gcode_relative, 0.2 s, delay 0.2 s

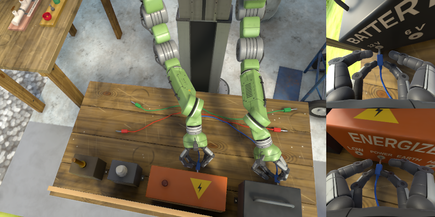R 643 50 68, 71 16 -68, 21 -98 0, 32, tips 18 -23 131, 18 24 130, -18 6 145, -18 -21 149. L 644 351 61, 65 42 -63, -6 -80 -60, 31, tips 18 24 131, 18 -23 130, -18 -14 148, -18 14 148. Base. Camera 844 59 1041, -40 -18 -90, -17 98 -12

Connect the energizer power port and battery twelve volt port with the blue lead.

T1 G91 G1 X0.6 Y-0.1 Z0.2 A0.0 B0.0 C0.0 S32.0
T2 G91 G1 X0.6 Y0.1 Z0.3 A0.0 B0.0 C0.0 S31.4
